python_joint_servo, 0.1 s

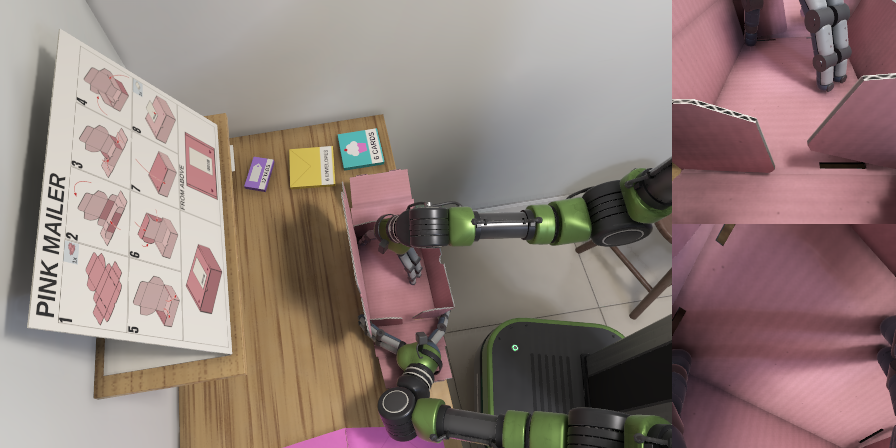R joints -8 9 85 -24 -61 -133, 582 -180 837, 3 8 -100, -85 53 2, 126, tips 0 -76 145, 12 73 147, -12 74 146. L joints -7 21 44 63 -97 -24, 543 -51 844, 29 -90 -33, -95 -25 -16, 126, tips 0 96 132, 12 -96 132, -12 -93 135. Torso joints 698. Base. Camera 603 267 1966, 9 -42 -90, -99 -10 -5
right.servo_j([-0.135, 0.151, 1.485, -0.411, -1.073, -2.320])
right.gripper.move(0.126)
right.move_thumb(0.000, -0.076, 0.145)
right.move_index(0.012, 0.073, 0.147)
right.move_middle(-0.012, 0.074, 0.146)
left.servo_j([-0.118, 0.373, 0.774, 1.105, -1.684, -0.413])
left.gripper.move(0.126)
left.move_thumb(0.000, 0.096, 0.132)
left.move_index(0.012, -0.096, 0.132)
left.move_middle(-0.012, -0.093, 0.135)
torso.move(0.698)
base.move(0.000, 0.000, 0.000)

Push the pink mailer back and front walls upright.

right.servo_j([-0.135, 0.146, 1.465, -0.409, -1.046, -2.315])
right.gripper.move(0.117)
right.move_thumb(0.000, -0.069, 0.148)
right.move_index(0.012, 0.061, 0.151)
left.servo_j([-0.124, 0.391, 0.758, 1.147, -1.716, -0.344])
left.move_thumb(0.000, 0.091, 0.135)
left.move_index(0.012, -0.093, 0.135)
